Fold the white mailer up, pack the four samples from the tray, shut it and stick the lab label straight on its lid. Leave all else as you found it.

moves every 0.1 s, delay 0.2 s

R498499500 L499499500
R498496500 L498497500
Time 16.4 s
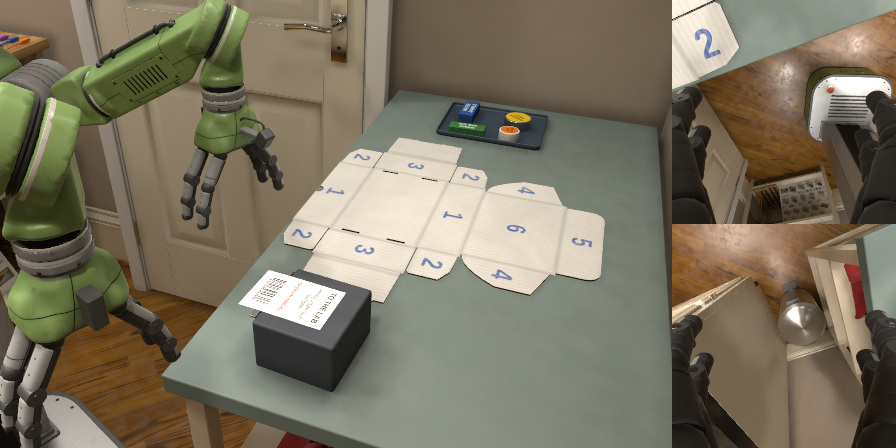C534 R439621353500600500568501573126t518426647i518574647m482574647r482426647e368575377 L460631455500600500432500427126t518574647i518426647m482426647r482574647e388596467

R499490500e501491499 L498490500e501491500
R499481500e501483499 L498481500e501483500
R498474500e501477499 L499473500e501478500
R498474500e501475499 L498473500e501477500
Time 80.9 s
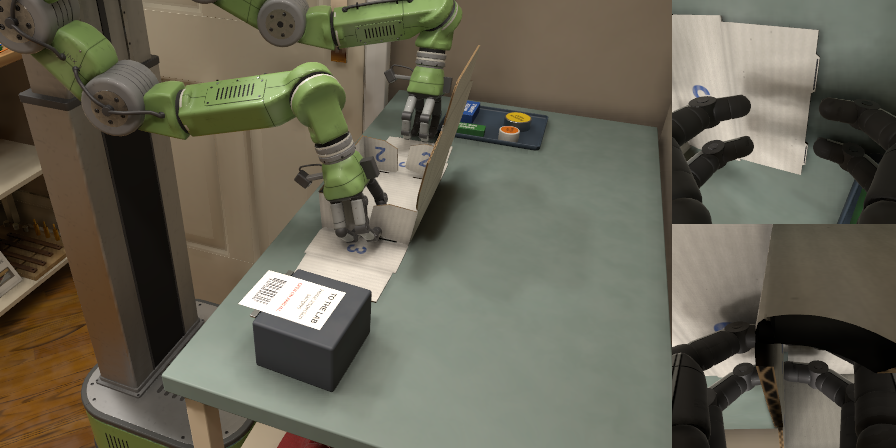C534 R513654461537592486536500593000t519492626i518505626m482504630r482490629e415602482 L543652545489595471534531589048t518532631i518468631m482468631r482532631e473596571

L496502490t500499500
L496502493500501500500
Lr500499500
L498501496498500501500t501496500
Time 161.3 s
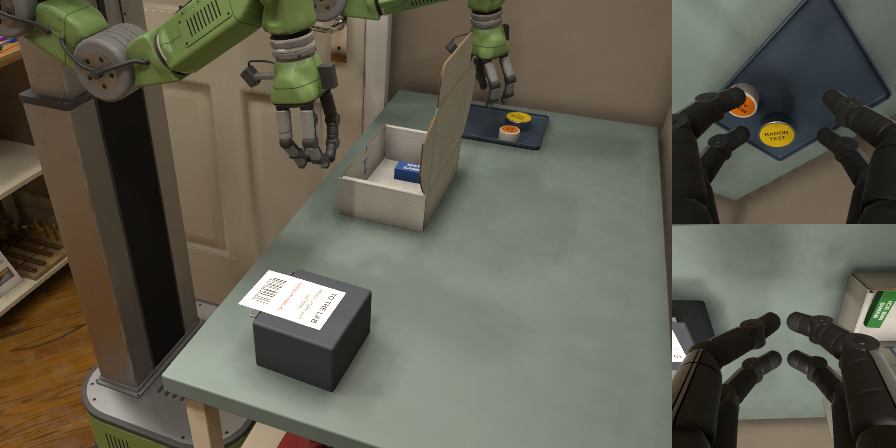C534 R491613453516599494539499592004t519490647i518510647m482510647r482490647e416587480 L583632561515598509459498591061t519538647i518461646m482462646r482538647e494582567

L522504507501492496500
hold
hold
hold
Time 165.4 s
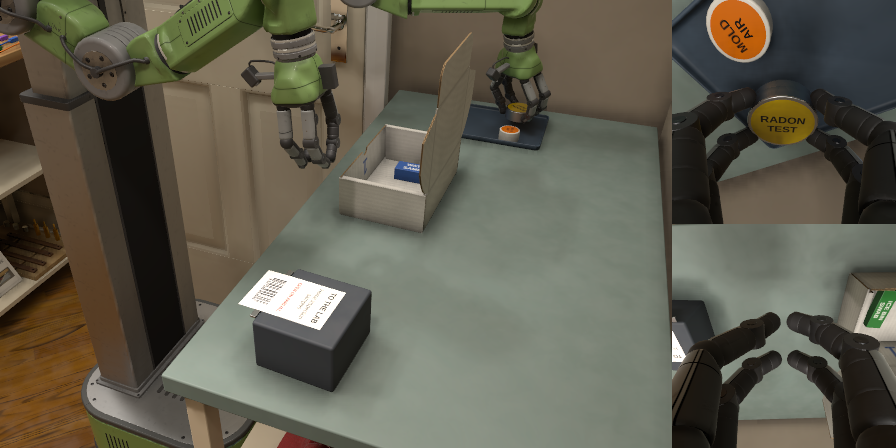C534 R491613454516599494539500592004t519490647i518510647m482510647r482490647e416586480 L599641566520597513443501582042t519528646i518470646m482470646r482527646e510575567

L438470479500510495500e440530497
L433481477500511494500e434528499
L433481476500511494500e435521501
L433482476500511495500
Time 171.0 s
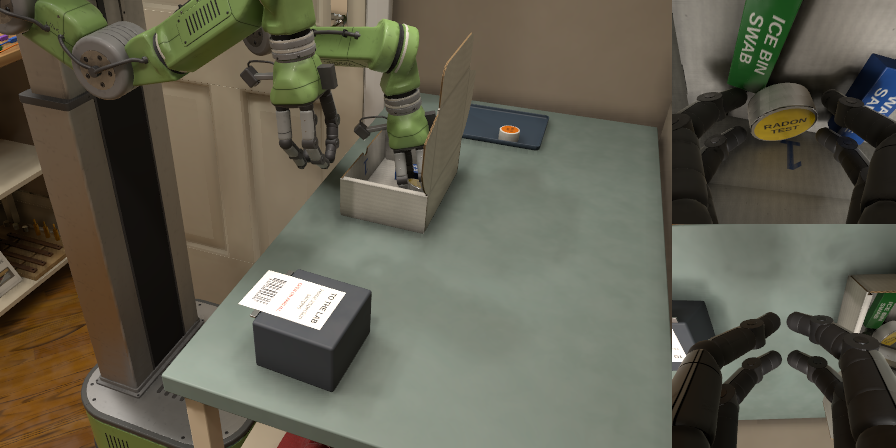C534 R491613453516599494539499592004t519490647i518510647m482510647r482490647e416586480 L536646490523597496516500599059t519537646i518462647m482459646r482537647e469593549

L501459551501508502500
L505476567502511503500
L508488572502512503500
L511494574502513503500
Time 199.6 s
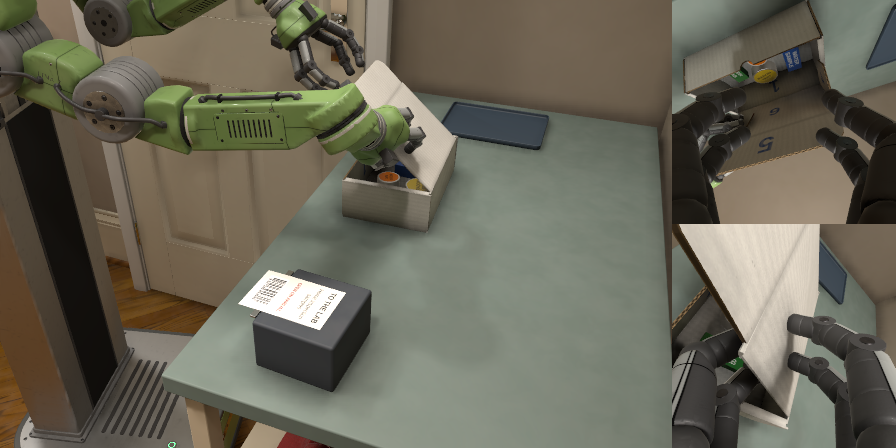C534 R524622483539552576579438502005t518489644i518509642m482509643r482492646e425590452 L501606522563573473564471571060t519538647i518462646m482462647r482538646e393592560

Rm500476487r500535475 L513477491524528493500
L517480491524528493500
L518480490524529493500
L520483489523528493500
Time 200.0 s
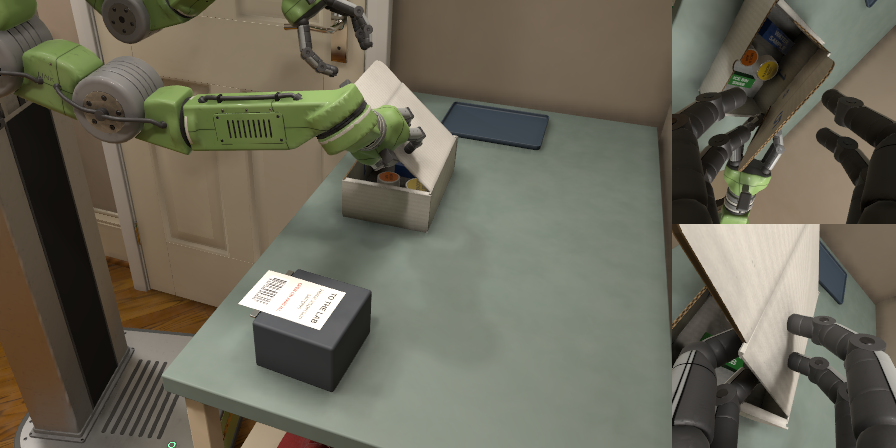C534 R524622483539552576579438502005t518489644i518509642m482509643r482492646e425590452 L505596518561575475579445526060t519538647i518462646m482462647r482538646e404589557

L525487488521526493500
L527494488516520495500
Ri500478489r500536474 L526503489509510498500
L519507493503503500500
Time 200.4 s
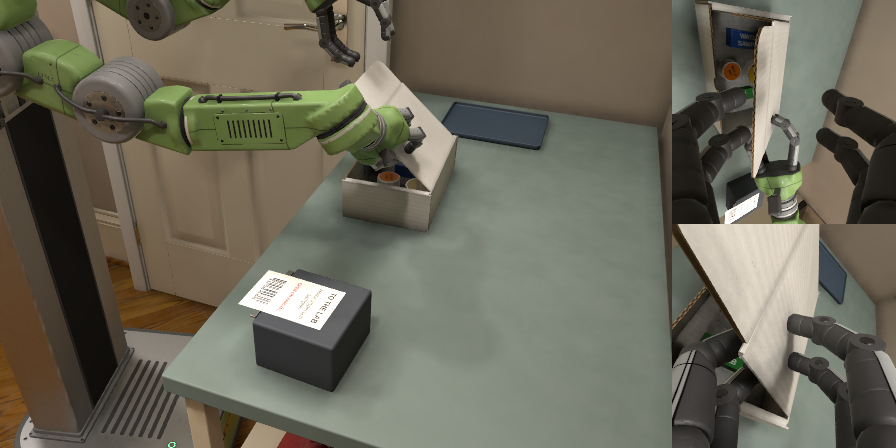C534 R524623483539552576579438502004t518489644i518509642m482509643r482492646e424590452 L515590513559577475574436477060t519538647i518462646m482462647r482538646e417586552

L509504497
L502501500
hold
hold
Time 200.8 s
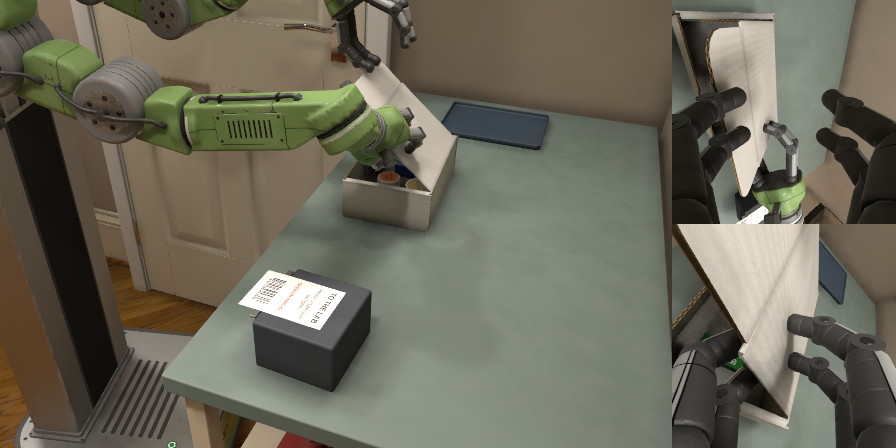C534 R524623483539552576579438502005t518489644i518509642m482509643r482492646e424590452 L521592510558578476572438470060t519538647i518462646m482462647r482538646e425585549

hold
Rt500517490i500479490m500476488r500536473
L498499500
hold
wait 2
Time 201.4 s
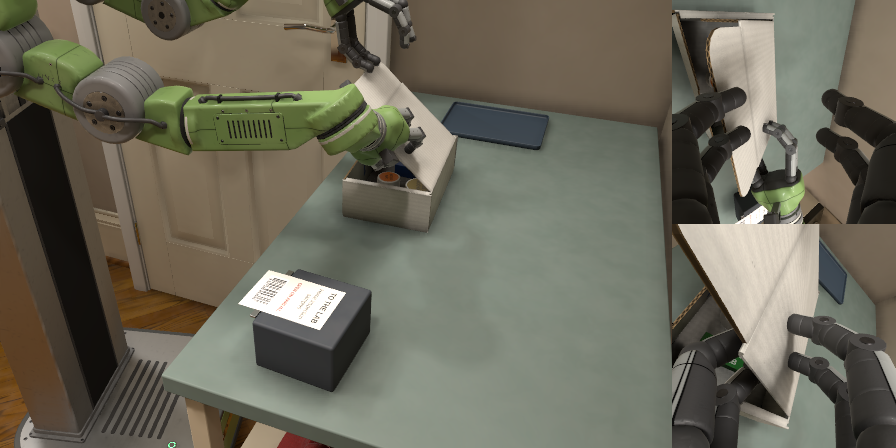C534 R524623483539552576579438502005t518489644i518509643m482510643r482492646e424590452 L521592510558578476572437470060t519538647i518462646m482462647r482538646e425585549

R498502500 L497514503502499504500
R498503500 L496528505503497509500
L495533504505497514500
L495529502505499515500
Rt501519489i500481491m500476488 L497526501505500513500
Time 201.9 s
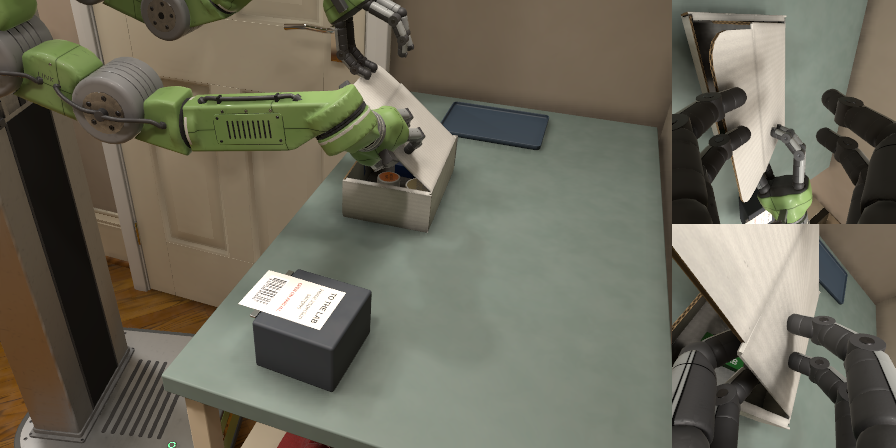C534 R524623483539552576578438502005t518489644i518509643m482510643r482492646e424590452 L520597511554582479576442470059t519538647i518462646m482463647r482538646e425585549

L499525501504500510500i500498501m500497500
L501523500503500507500
L503522500501500504500i500497501m500496501
L505521499501500503500i500496501m500495501
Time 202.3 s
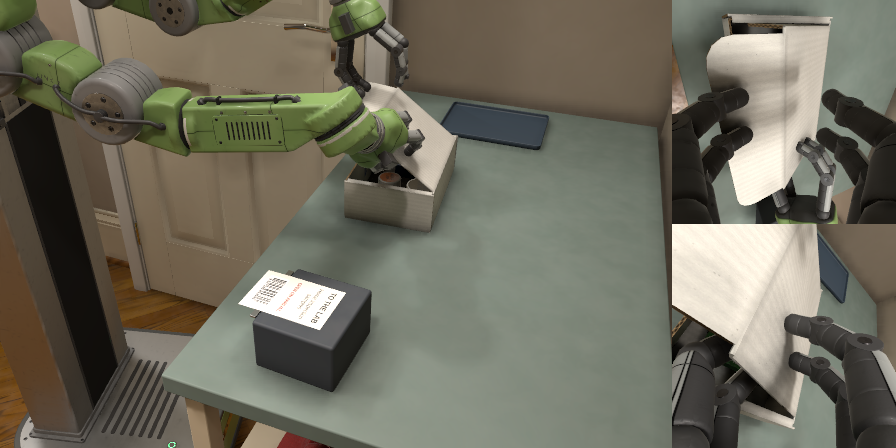C534 R524624483539552576578438502005t518487644i518508643m482511644r482492646e424590452 L519608512538591486585459468058t519538647i518464646m482465646r482538646e430582547

Ri500483492 L507519498501500503500
L509517497501501503500i500495501
L509515496500501502500i500495501m500501500
L509511496i500497501
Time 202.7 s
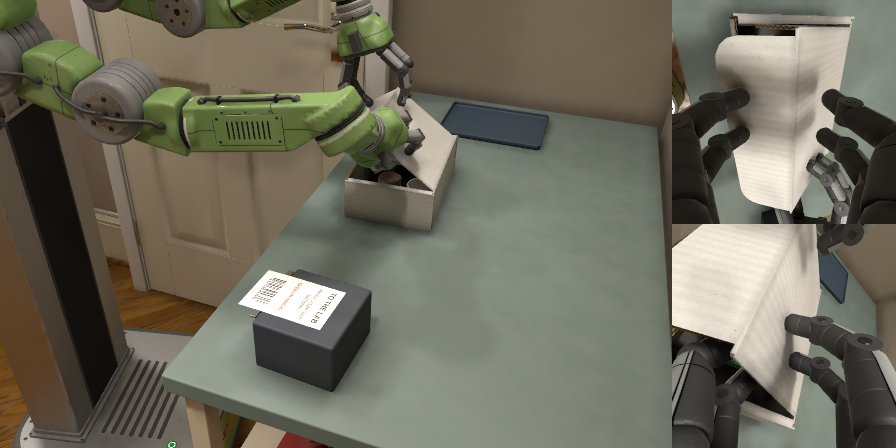C534 R524624483540552576578437502005t518487644i518508643m482511644r482492646e424590452 L521616511532594488588466467058t519538647i518464646m482461647r482538646e433583545

R498500500 L508509497
R497502500498498499500r500536472 L502509499498500494500i500501501m500502500
R496505500496496497500 L496512501496500488500
R494507501494495496500 L492513503494500484500i500503500m500503500
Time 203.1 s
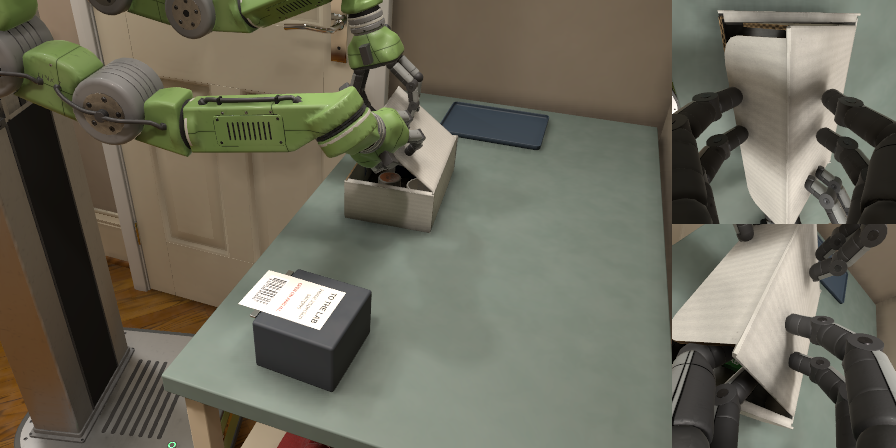C534 R524624483539552576578438502005t518488644i518508643m482510644r482492646e424590452 L524620510529595489589468466063t519538647i518458647m482460647r482538646e437583544

R494508501492495496500 L492512503494500483500i500503500
R494508502491495497500 L492511503494500483500i500504500
R495508502491496498500 L493511502495500484500i500503500m500502500
R496506501 L494512502494500483500i500503499
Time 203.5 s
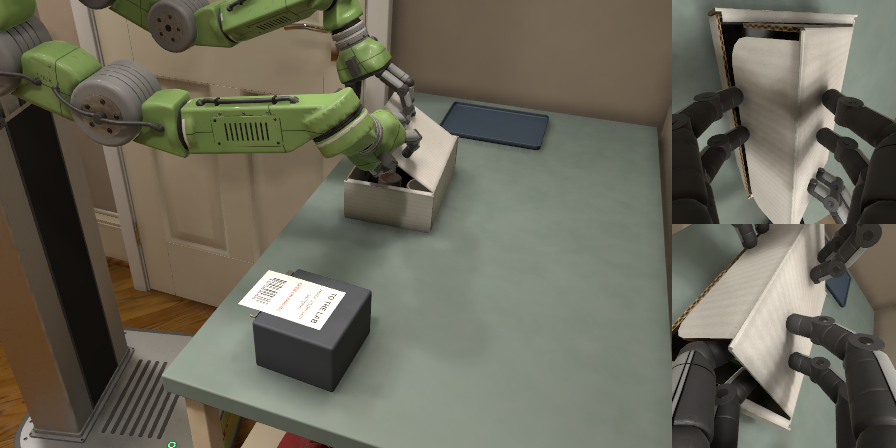C534 R523625483539554575573433511005t518488644i518509643m482510643r482492646e423591452 L523625510545587482582451469062t519538647i518459647m482462646r482538646e425592549

R497504501497498501500 L494511502494500484500
Rt500520488m500477489r500537470 L495508502496500489500
Li500499501
Li500497501m500497501
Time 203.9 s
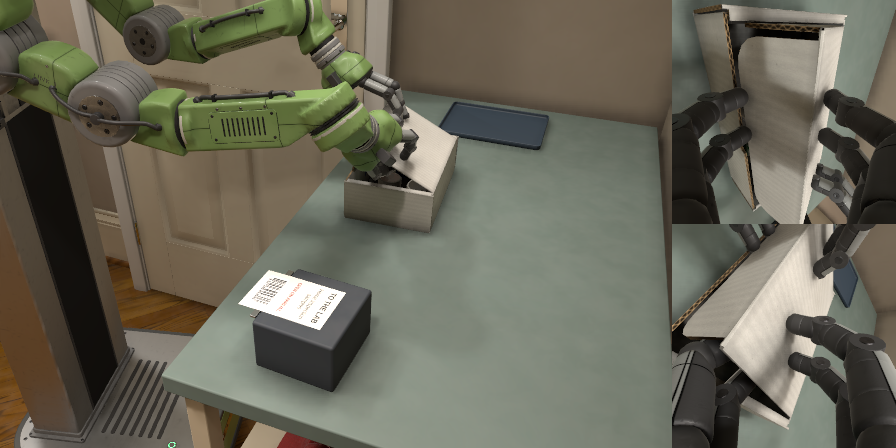C534 R522627483539558572570431518006t518488644i518510643m482511643r482492646e422592453 L520628511563574476569433474059t519539647i518464646m482464646r482539646e411599554

Lt499497499i500495501m500495501r500497500
Li500494502m500494501r500496500
Li500493502m500493502
Rt500516492i500486495m500482493r500530479 Lt500496499m500492502r500495500
R499504500498498504500t500505497i500495498m500494498r500511494 Li500492502m500492502
R499506499497498505500t500499500i500501500m500501500r500499500 Li500491502m500491501
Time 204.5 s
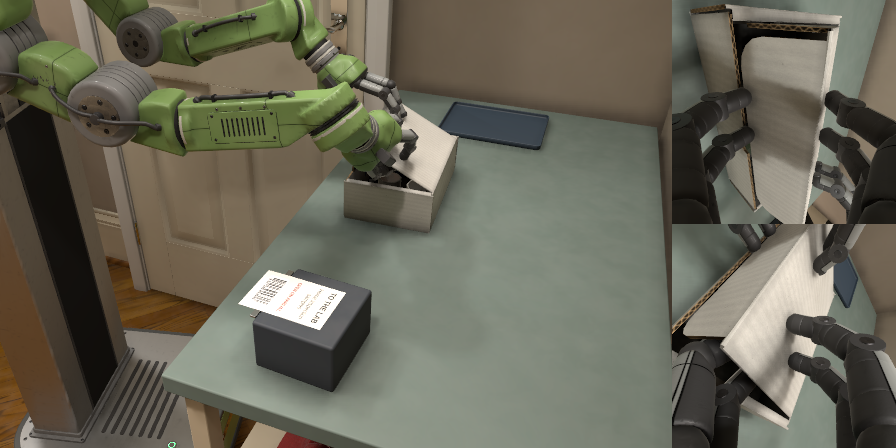C534 R522627483539558572570431518006t518488644i518510643m482511643r482492646e422592453 L520628511566571475567430475057t518539646i518466646m482466646r482540647e409600555

R499506498496497506500t500499500r500499500 Lm500491501r500496500
R499505497496497506500t500498500i500502500m500501500r500498500 Li500490501m500490501
R498503495495496507500t500498500i500501500m500501500r500497500 Lt501498501m500490501
R494502491494496507500t500494500i500505500m500504500r500492500 Li500489501m500489501
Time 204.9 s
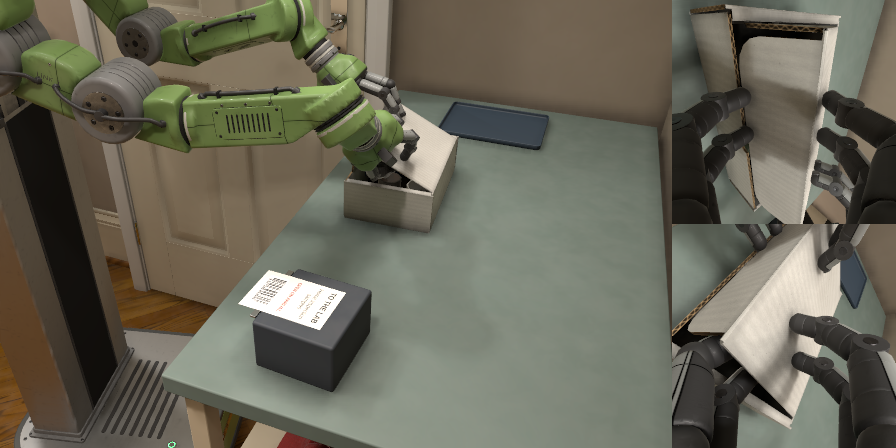C534 R522628482535562571572434522011t518486645i518513644m482514644r482490646e424591453 L520628511566571475566430475056t518537646i518465647m482465647r482538647e409600555

R491501486t500491501i500508502m500506501r500487500 Li500489501
R488500482t500490501i500509502m500507501 Lt500499500i500489501m500489501
R486498479t500492501i500508502m500506501 Li500488501m500489501
R486497477t500498501m500504501 Lt499500500m500488501r500499500
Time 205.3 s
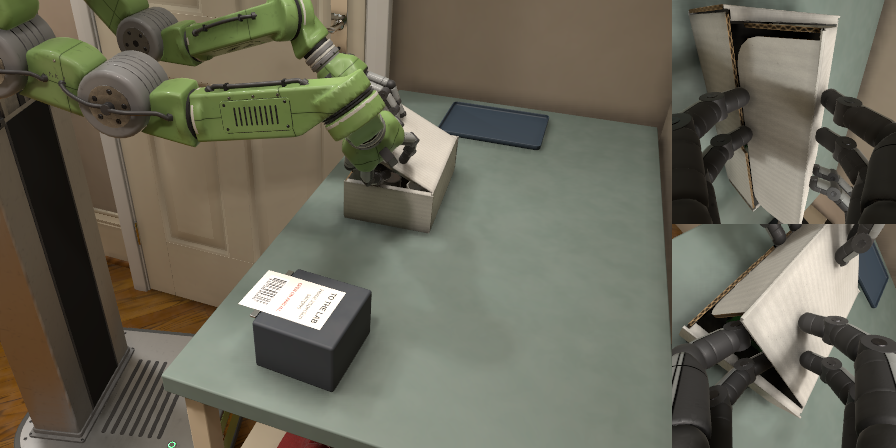C534 R519628478528567568576441528028t518477646i518521645m482523645r482481646e427588452 L520628511566571475567430475056t519536647i518464646m482464647r482537647e409600555

R485497475t500503500i500500501m500501501 Lt500501500i500488501
R485497476t500504500i500498500m500498500 Lt500501500i500487501
R490497484m500497500 Lm500487501
Lt500501500m500487500r500500499
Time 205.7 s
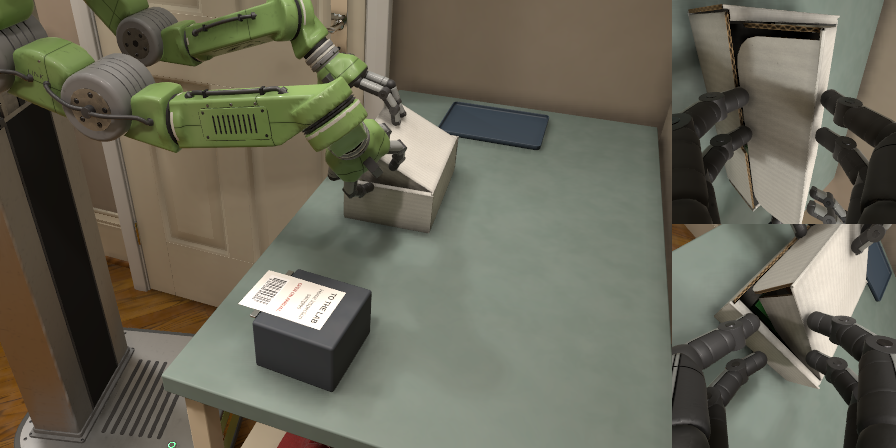C534 R512627468528568568576441528036t518474646i518526647m482527647r482476647e422588449 L520628511566571475566430475057t518537647i518464647m482464647r482537647e409600555

R500500500 Li500486500
Lm500487500
Lm500487500r500501500
Li500486501
R501500500
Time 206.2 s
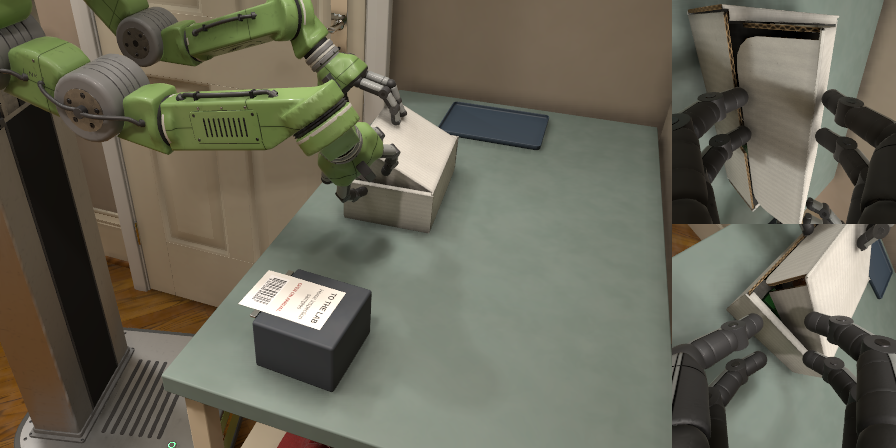C534 R510627466527568568576441528032t518476646i518524646m482524646r482476647e421588448 L520627511566571475566430475059t519538647i518463646m482463646r482537646e409600555

Lm500487501
Li500486501
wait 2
R499489492499501501500t500504500i500495500m500495500r500505500 L503510499502500506500i500486501
R496479483497504501500 L506510498505500513500
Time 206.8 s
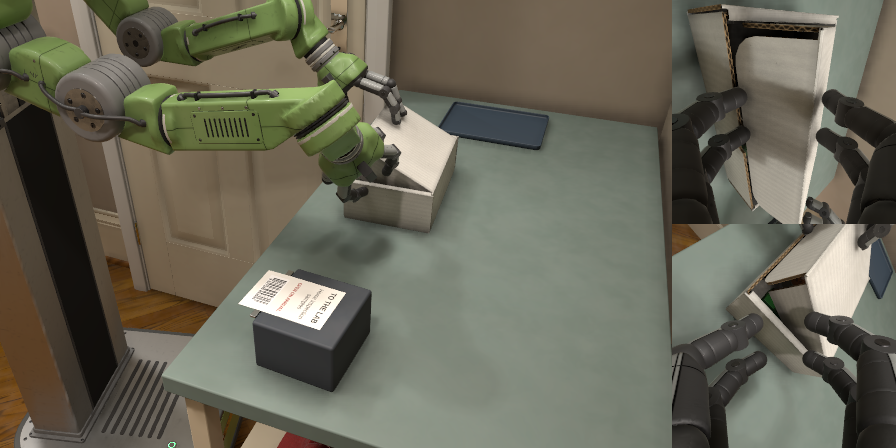C534 R511627466527568568576441528032t518476646i518524646m482524646r482476647e421588448 L520627511566571475566430475059t519538647i518462646m482462646r482537646e409600555

R490478479492511503500t500504500i500495500r500505500 L507509498506500516500
R484486482487518505500t500504500i500495500m500495500r500505500 L506508498506500516500
R481490488484521505500t500504500i500495500m500495500r500505500 L505506499505500516500
R480493492483522505500t500504500i500495500r500505500 L503505500505500516500
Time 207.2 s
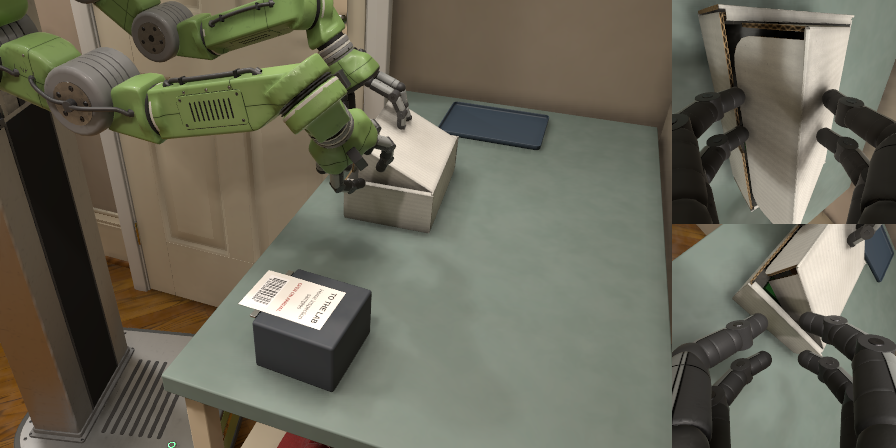C534 R508620459532573560580445524023t518480646i518520646m482520646r482481647e418585448 L522628510553583480577444471062t519538647i518460647m482460647r482538646e418596551

R481495493484522505500t500504500i500495500m500495500r500505500 L502503500506500517500t500499500i500495500m500495500r500498500
R481496494484522505500t500504500i500495500m500495500r500505500 L500501501507500518500t500494499i500510499m500510499r500492500
R481496494484522505500t500504500i500495500 L496501502506500516500t500493499i500515498m500514498r500491499
R482496494484522505500t500501500i500499500m500499500 L493502503504500513500i500513498r500491499
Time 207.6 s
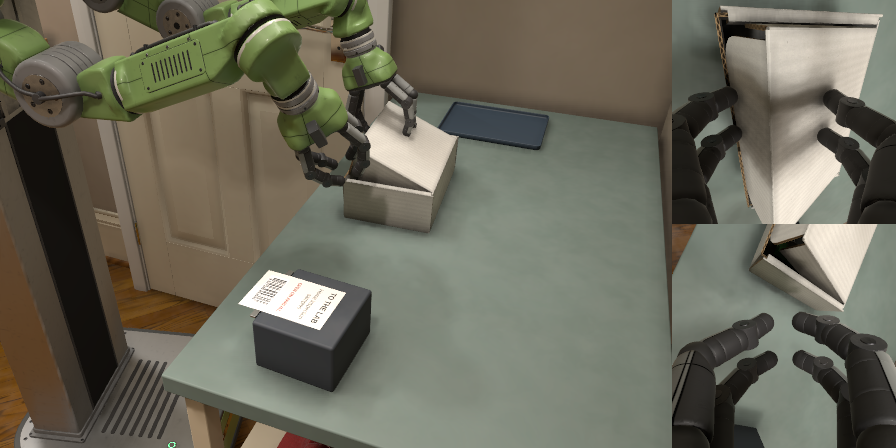C534 R500618454540586530589456508013t518485646i518514647m482514646r482487647e405585455 L523629510532594488588466467069t519539647i518454647m482454647r482539646e432589546

R484496494487519505500t500505498i500492497m500492497r500509497 L493506503i500507499r500492499
R487496496490515503500t500501500i500499500m500498500r500501500 L494508502501500503500t500494500i500507500m500507500r500488499
R492498498494508502500t500503499i500495498m500495498r500505498 L495512502t500493500i500508500m500507500r500487499
R496500499497503501500t500506498i500490496m500490496r500509496 L496512501
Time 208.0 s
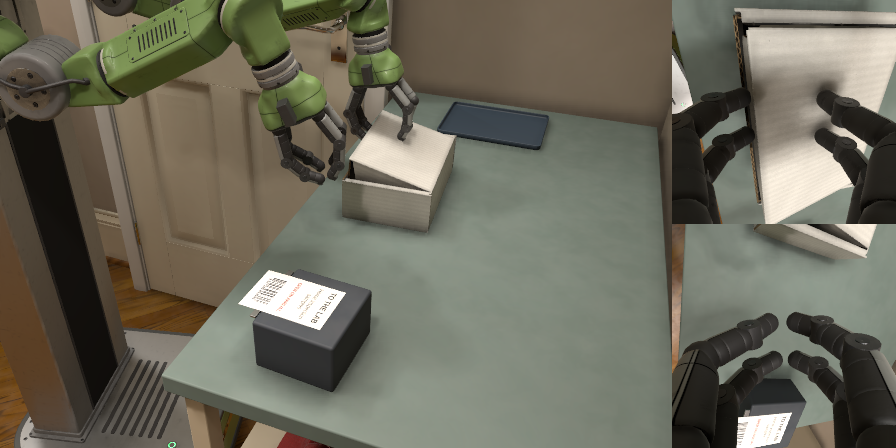C534 R494616451538592500592462490003t518490645i518508645m482509645r482493646e397584459 L521630511518598493592480465051t519533646i518466646m482467645r482536646e439583543

Rt500499500i500500501m500500501r500499500 L497513501t500496499
Rt500502500i500497499m500495499r500504499 L498515501t500499500i500502500m500502500r500494500
Rt500498502i500505502m500503502r500496502 L499517500m500500501r500495500
Rm500503501 L499519500t500506502i500496502m500496502r500501501
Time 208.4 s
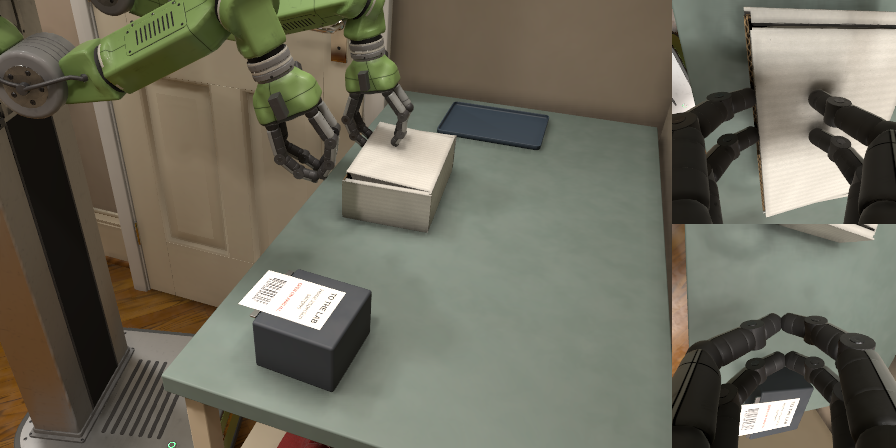C534 R492616451537593495592462487000t518491645i518506645m482507646r482493645e396584459 L520633511518598493592480466039t519526645i518471645m482471645r482531646e438584543

Rt500499501r500497501 L500520500t500511501i500488503m500488502r500507501
R503501500 L500519500t500513500i500486503m500485502r500508500
Lt500508500i500482505m500489501r500508501
Lt500503500m500498500r500507500
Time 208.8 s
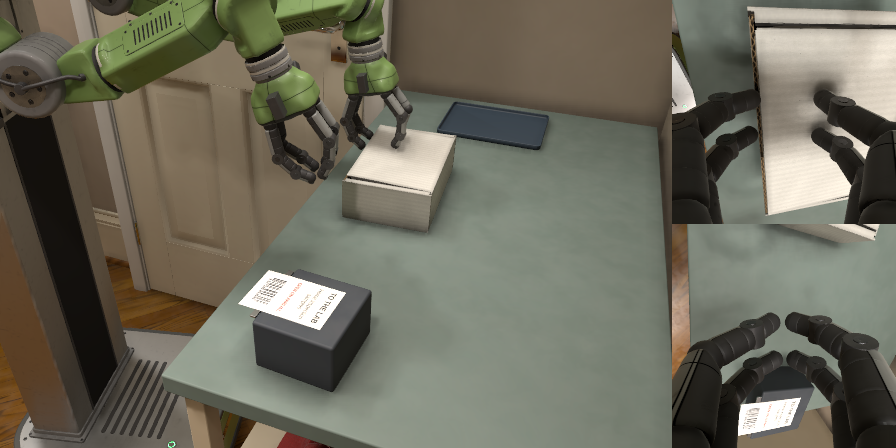C534 R491616451537593495592462487004t518490647i518509646m482510647r482491647e397584459 L520634512518598494592481466043t519533647i518474642m482466647r482534646e438585543

Li500499499r500509502
Lt500499500i500504499r500511503
L499506500r500512503
L499496501m500501500r500513504
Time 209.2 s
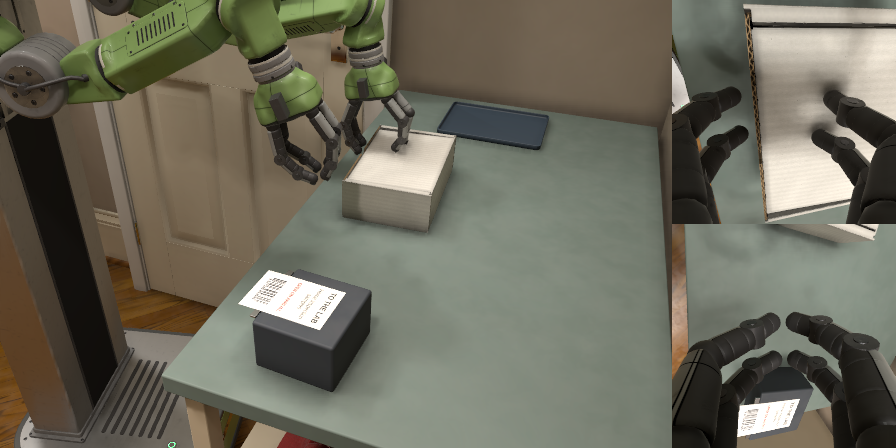C534 R492616451537593495592462487004t518490647i518510646m482510647r482490647e397584459 L520636511519598492592480465065t519539647i518458647m482461647r482533644e437586544

L499485501
L499476505498496497500r500506502
L497473510495491493500r500496499
L495473515494488491500r500493499
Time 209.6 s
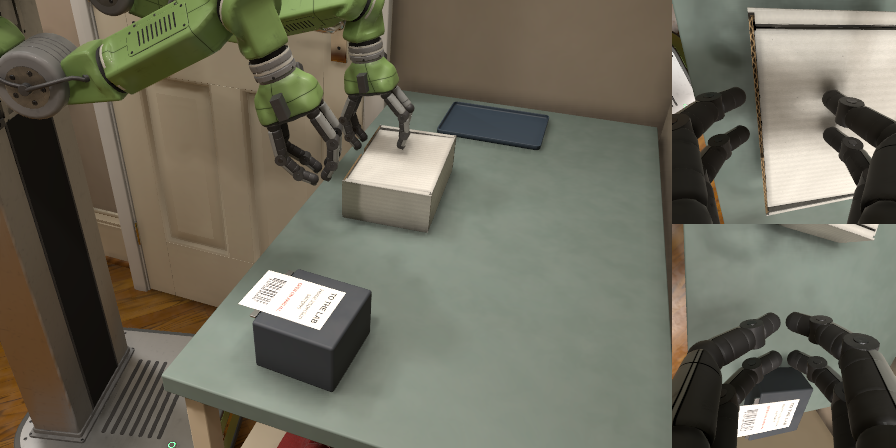C534 R493616450537593495592463487004t518490647i518510646m482510647r482490647e397584459 L520632512518598493592480466061t519538647i518461647m482461647r482545648e437585544

L495475514494489491500
L497485509496493494500r500496499
hold
L501500500
